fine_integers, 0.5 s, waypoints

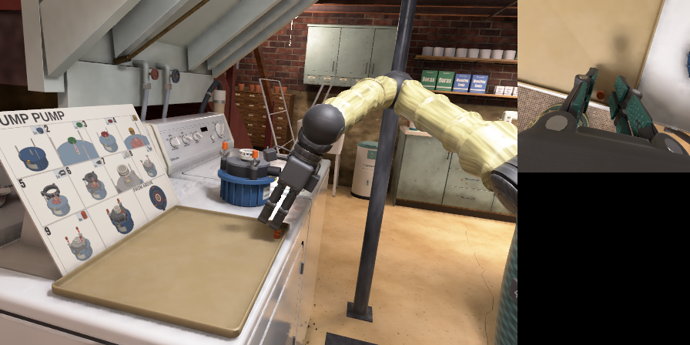R 564 -291 57, 38 -5 -92, -14 -99 -1, 31. Camera 539 472 342, 8 -97 -24, -99 -10 7
56352,-29056,5701,30521,-2118,6103,3150

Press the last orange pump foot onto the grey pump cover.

56386,-29290,3347,30479,-1956,6055,3149
